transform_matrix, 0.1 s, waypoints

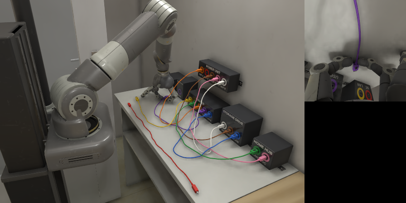R 501 476 4, 11 17 -98, -72 69 4, 12, tips 0 -19 157, 30 124 157, 0 16 160, -30 121 161. Camera 123 -699 648, 22 85 -47, 97 -25 0
matrix: -0.683 -0.723 0.107 0.501 -0.703 0.690 0.171 0.476 -0.197 0.041 -0.980 0.004; gripper: 0.012; thumb: 0.000 -0.019 0.157; index: 0.030 0.124 0.157; middle: 0.000 0.016 0.160; ring: -0.030 0.121 0.161

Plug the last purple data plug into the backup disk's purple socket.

matrix: -0.683 -0.723 0.107 0.501 -0.703 0.690 0.171 0.476 -0.197 0.042 -0.979 0.004; gripper: 0.013; thumb: 0.000 -0.020 0.158; index: 0.030 0.123 0.158; middle: 0.000 0.017 0.160; ring: -0.030 0.124 0.158
